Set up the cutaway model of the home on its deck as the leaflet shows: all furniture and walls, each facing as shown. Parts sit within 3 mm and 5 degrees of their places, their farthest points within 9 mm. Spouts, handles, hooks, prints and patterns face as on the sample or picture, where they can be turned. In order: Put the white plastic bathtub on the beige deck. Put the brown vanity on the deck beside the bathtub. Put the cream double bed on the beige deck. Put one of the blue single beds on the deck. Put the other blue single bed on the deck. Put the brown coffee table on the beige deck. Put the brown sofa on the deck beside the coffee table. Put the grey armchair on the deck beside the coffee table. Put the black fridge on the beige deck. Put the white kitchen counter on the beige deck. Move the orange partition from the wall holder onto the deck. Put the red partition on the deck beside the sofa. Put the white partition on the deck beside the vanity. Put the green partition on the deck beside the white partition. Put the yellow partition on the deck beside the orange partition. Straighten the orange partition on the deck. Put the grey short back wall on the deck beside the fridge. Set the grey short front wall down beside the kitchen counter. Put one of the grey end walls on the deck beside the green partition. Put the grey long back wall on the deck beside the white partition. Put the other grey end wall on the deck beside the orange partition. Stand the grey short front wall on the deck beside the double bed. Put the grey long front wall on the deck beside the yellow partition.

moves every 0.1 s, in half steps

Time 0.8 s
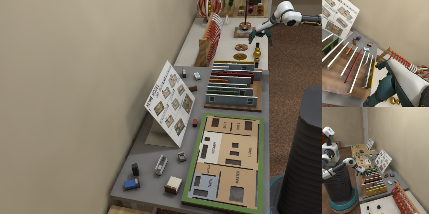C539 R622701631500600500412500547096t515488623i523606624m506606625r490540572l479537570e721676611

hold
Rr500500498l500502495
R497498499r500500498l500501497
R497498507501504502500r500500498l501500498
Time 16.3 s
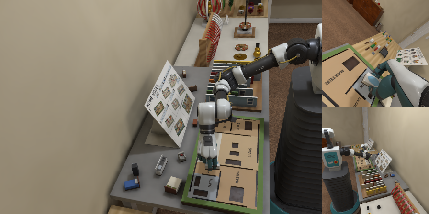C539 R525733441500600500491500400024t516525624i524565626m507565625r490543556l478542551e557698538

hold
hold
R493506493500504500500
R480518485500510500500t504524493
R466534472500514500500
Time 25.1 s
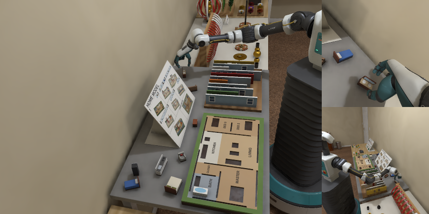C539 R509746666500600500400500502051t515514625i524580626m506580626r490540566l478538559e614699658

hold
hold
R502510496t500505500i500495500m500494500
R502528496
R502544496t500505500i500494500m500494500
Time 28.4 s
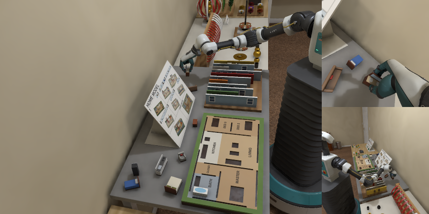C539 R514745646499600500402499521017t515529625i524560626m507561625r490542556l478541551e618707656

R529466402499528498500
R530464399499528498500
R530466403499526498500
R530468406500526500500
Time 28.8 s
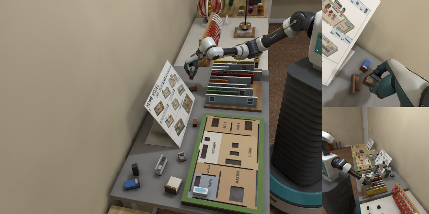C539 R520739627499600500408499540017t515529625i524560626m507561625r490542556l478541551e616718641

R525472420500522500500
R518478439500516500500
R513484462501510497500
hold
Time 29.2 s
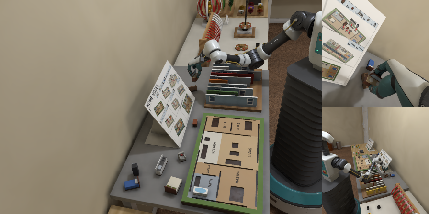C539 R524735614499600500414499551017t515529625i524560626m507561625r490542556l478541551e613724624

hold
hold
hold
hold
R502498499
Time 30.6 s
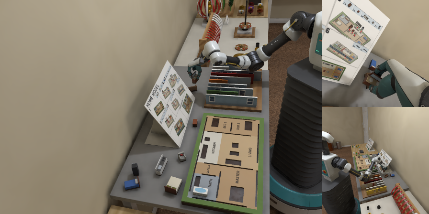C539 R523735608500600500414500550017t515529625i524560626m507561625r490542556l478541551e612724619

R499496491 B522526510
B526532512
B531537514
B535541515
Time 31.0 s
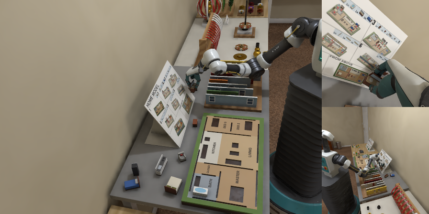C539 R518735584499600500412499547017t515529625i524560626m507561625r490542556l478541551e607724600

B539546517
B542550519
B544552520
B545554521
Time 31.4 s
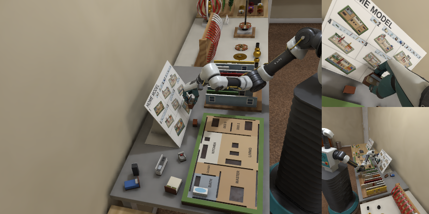C539 R512735546500600500409499542017t515529625i524560626m507561625r490542556l478541551e601724569

R503496501 B546556521
B546556521
B546556521
B545555521
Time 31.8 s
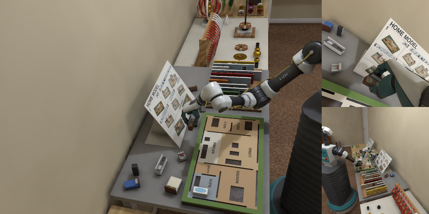C539 R509735505500600500407500537017t515529625i524560626m507561625r490542556l478541551e596724534

B544552520
B542550519
Rt504524492r500501500l500501500 B539546518
B535542516
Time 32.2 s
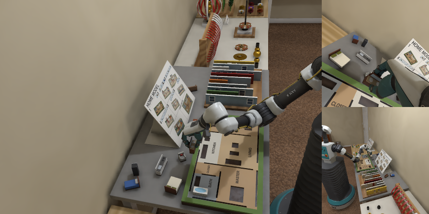C539 R508735469500600500405500531017t516529625i524560626m507560625r490543556l478542551e593724502

B532537514
B527532512
B522526510
B516519508
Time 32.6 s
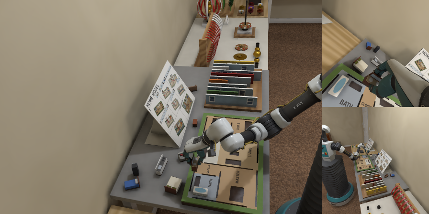C539 R508735446500600500404500528017t516529625i524560626m507560625r490543556l478542551e592724480

B511513505
B505506502
hold
hold
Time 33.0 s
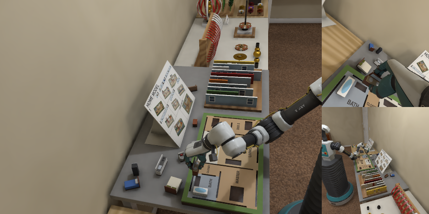C539 R508735442500600500404500528017t516529625i524560626m507560625r490543556l478542551e592724475

R504510499
R505526494
R505544494
R505550497
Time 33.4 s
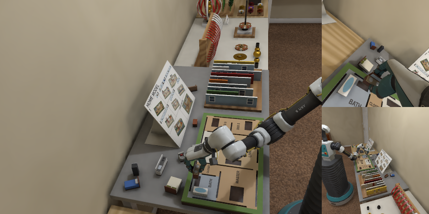C539 R509742442500600500404500527017t516529625i524560626m507560625r490543556l478542551e594726475

R506546501
R504534502
R504518502
hold
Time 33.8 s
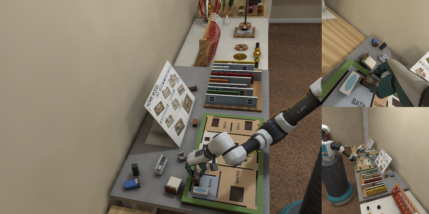C539 R509749442500600500404500528017t516529625i524560626m507560625r490543556l478542551e597728476

hold
Rt502524492i498488496m498490496
hold
hold
R502494499
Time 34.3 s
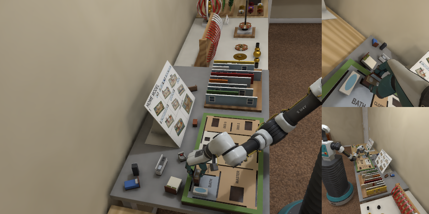C539 R509749442500600500404500528017t515529625i524560626m505560626r490543556l478542551e597728476

R503494498
R503494498
hold
hold
R502508499500498500500
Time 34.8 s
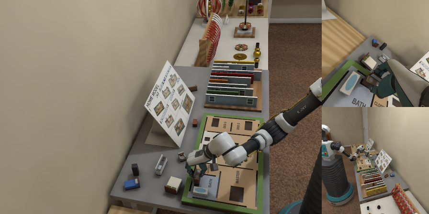C539 R509748442500600500404500528017t515529625i524560626m505560626r490543556l478542551e597728475

R501520497500496500500
R502524496
R503516498
R502508499
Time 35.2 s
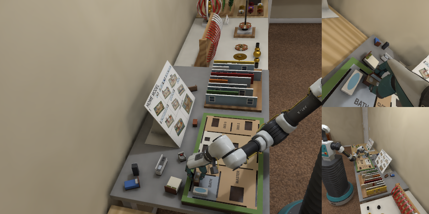C539 R509753441500600500403500526017t515529625i524560626m505560626r490543556l478542551e599729475

Rt501524491
hold
hold
Rt501512497i499493498m500495498
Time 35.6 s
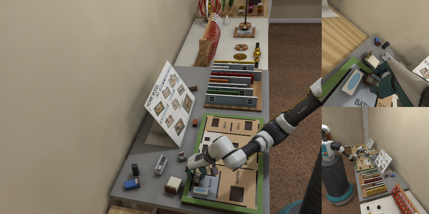C539 R509754441500600500403500526016t515529624i524561626m505561626r490543556l478542551e599730475

Rt500500501i500499500m500499500
Rt500498500i500502500m500502500
Rt500497500i500504500m500504500
Rt500491499i500513499m500512499r500499502l500499501
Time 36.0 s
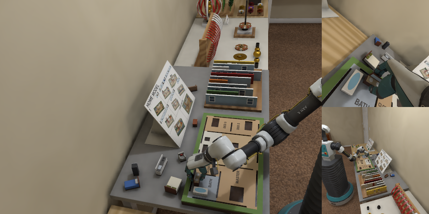C539 R509754441500600500403500526022t515526625i524563626m505563626r490543556l478542551e599730475

R503492501t500479499i499523499m500522499r500500504l501498505
R503478501t500480499i499524499m501523499r500498506l501499503
R500458500t500487500i500515500m501515500r500499503l501498504
R490434500500502500500r500500502l501498503
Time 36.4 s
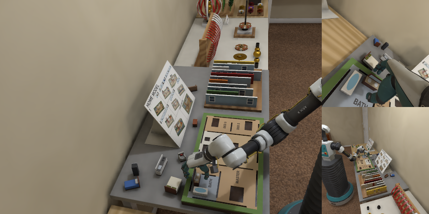C539 R509750441500600500403500526068t515506624i524589625m506588625r490541561l478540555e598729475

R474422498500506500500i500501500r500500502l501499504
R440440498500512500500l500500502
R410474497500518500500r500500502l500500502
R407510496499518498500r500500502
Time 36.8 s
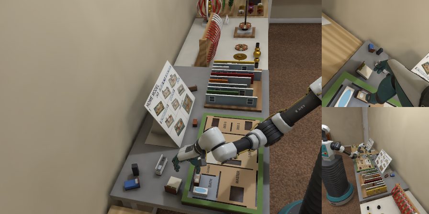C539 R497739441500600500406500533070t515504624i524589625m506589625r490541564l478539559e588720466

R417530496500516500500
R440542498501512502500r500499501
R467544498501508502500r500499501
R487536499
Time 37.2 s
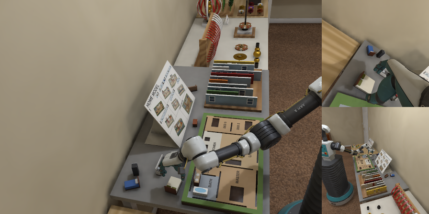C539 R484747441501600500409501541070t515504624i524589625m506589625r490541566l479539560e582712456

hold
R503502501
hold
hold
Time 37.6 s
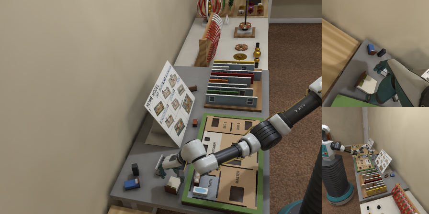C539 R483750441501600500409501542070t515504624i524589625m506589625r490540566l479539560e582712455

R500508500
R500522500499502503500
R503538501
R503542501
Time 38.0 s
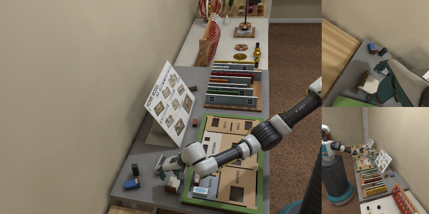C539 R483755441500600500409500543070t515504624i524589625m506589625r490540566l479539560e583712455

R503538501
R503524501
R506510501
hold
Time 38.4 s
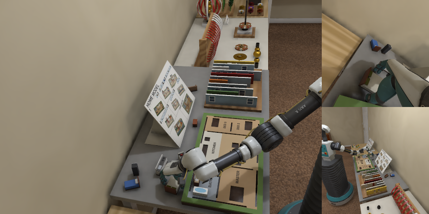C539 R483761441500600500410500543070t515504624i524589625m506589625r490540566l479539560e583713454

R503496501
hold
hold
Rt500505500i500495500m500495500
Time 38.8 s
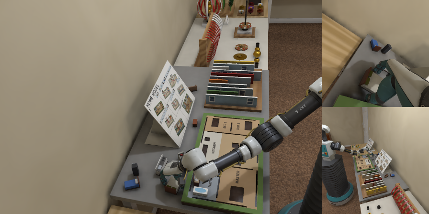C539 R483761441500600500410500543070t515504624i524589625m506589625r490540566l479539560e583713454

hold
Ri500495500m500495500
Rt500504500i500495500m500495500
Rt500504500i500495500m500495500
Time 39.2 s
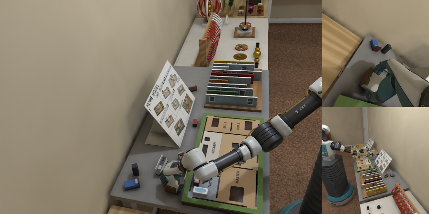C539 R483761441500600500410500543057t515510624i524582625m506582626r490540566l479539560e583713454

Rt500504500i500495500m500495500
Rt500504500i500495500m500495500
Rt500504500i500495500m500498500
Rt500503500i500499500
Rt501513498i500496499m500494498r500500498l500501498
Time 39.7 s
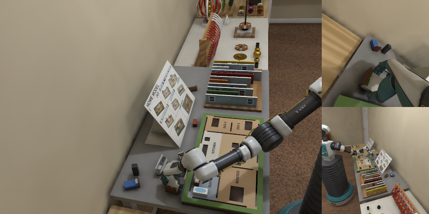C539 R483761441500600500410500543051t515512625i524578626m506578626r490540566l478539560e583713454

Rt502521497i499491499m500490497r500500497l501500497
Rt502523496i499489498m500489497r500500497l501501497
Rt501524496i499487498m500487497r500500497l501501497
R504484499r500500497
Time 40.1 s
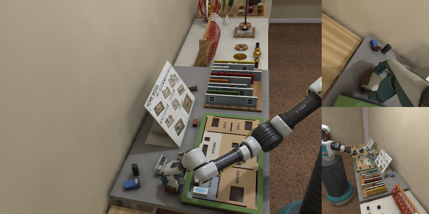C539 R483761441500600500410500543049t515514624i524577625m506577625r490540562l479540556e583713454

R504464499r500500497l500500498
R503436501r500500497l500500498
R506412501
R518400497r500501497l500501498
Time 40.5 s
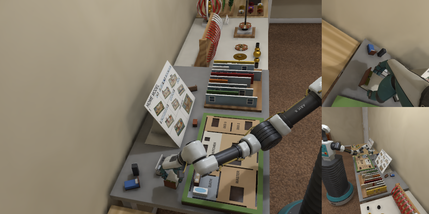C539 R483748441499600500410500543049t515513624i524577625m507577625r490540559l479540553e583712455

R539400490500498500500
R565420482500494500500
R588448476500492500500r500501499l500501499
R603472470501492497500
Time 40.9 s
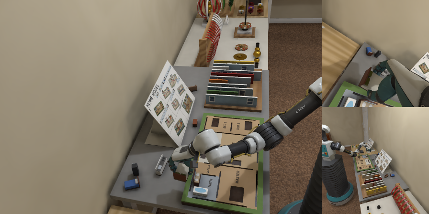C539 R497735437499600500408499539049t515513624i524577625m507577625r490542557l478541552e586717459

R608488469501494497500
R608496469499492498500t502525495r499501499
R610500470500492500500
R610498470502492499500
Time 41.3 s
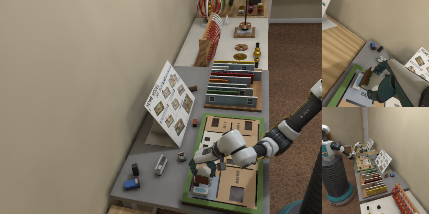C539 R518734431499600500406499534049t515514624i524577625m507577625r490543556l478542551e597728460

R611498467501492497500
R609504468499492498500
R605516469500492500500
R595536473502494499500
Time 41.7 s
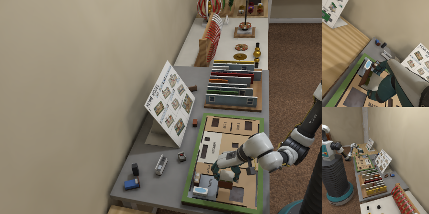C539 R539736424499600500404499529049t515514624i524577625m507577625r489543556l478542551e613736454

R573558479501496497500
R547568487
R523560494500498500500
R508538497
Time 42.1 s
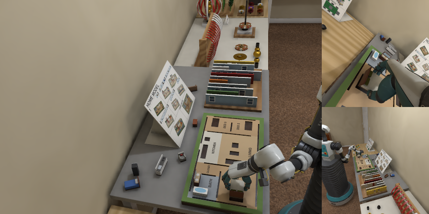C539 R548749422500600500404500527049t515514624i524577625m507577625r489543556l478542551e628741453

R504518499
hold
hold
R502494499
R502496499
